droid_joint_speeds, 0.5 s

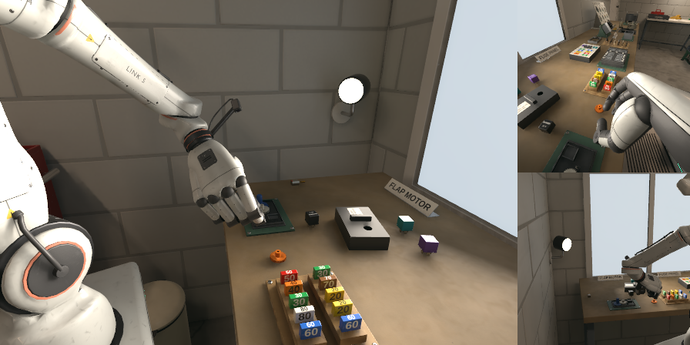R joints -36 -10 135 -73 94 145, 434 28 74, 49 -15 -86, -30 -95 0, 9, tips 24 45 155, 25 88 156, 9 62 105, -14 57 94, -30 55 84. Torso joints 385. Base. Camera 192 -420 370, 44 82 -36, 88 -48 -1

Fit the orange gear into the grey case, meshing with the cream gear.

[0.11, 0.10, 0.00, 0.03, 0.19, 0.28, 0.93, 0.000, 0.000, 0.000, 0.000, 0.000, 0.000, 0.000, 0.000, 0.000, 0.000, 0.000, 0.000, 0.000, 0.000, 0.000, 0.000, 0.000, 0.000, 0.000]
